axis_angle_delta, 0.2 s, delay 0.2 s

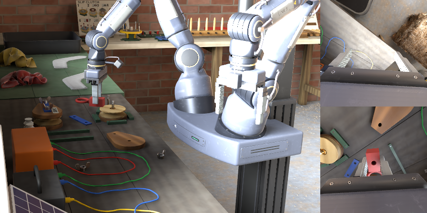R 370 -342 135, 0 0 -100, 61 79 0, 30. L 260 401 286, 0 0 -100, -39 92 0, 110. Base. Camera 1042 1470 695, -44 -85 -29, -89 45 3

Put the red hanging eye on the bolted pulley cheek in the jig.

right position: -4.2 -12.0 0.1; rotation: 0.00 0.00 -1.00 35.3; gripper: 0.0
left position: 0.0 0.0 0.0
base: 0.0 0.0 0.0
